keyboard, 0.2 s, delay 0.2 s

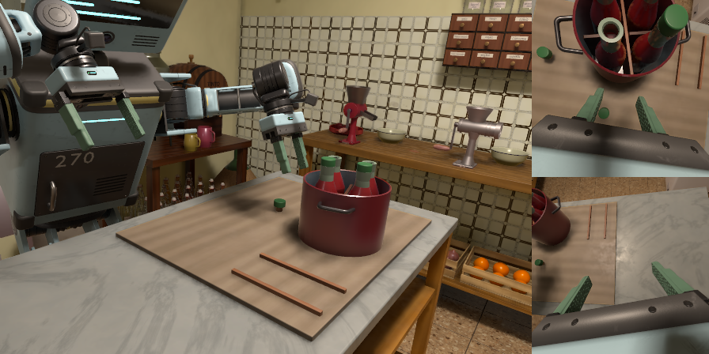R -250 153 671, 52 82 -25, -44 0 -90, 105. L 82 247 894, 32 90 -29, -66 -1 -75, 57. Base. Camera 393, 2 30 95, 100 -6 0

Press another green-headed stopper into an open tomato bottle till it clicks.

L> a11 f21 w19 i1 q2 j1
